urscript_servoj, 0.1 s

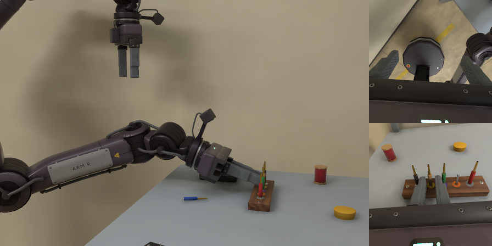R joints 22 -6 4 87 42 -29 161, 689 -382 35, 75 -56 -34, -60 -80 0, 15. L joints 139 -9 -123 65 -77 61 156, 503 -45 250, 0 0 -100, 0 -100 0, 110. Torso joints 644. Camera 244 -1044 265, 38 91 -14, 92 -39 0
servoj([0.3862, -0.1118, 0.0761, 1.5142, 0.7302, -0.5129, 2.8123]) # right
rq_move(220) # right
servoj([2.4336, -0.1643, -2.1476, 1.1423, -1.3525, 1.0568, 2.7311]) # left
rq_move(0) # left
set_torso([0.644])

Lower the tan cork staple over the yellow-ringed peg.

servoj([0.3879, -0.1124, 0.0757, 1.5153, 0.7322, -0.5148, 2.8108]) # right
rq_move(206) # right
servoj([2.4344, -0.1634, -2.1466, 1.1436, -1.3528, 1.0564, 2.7315]) # left
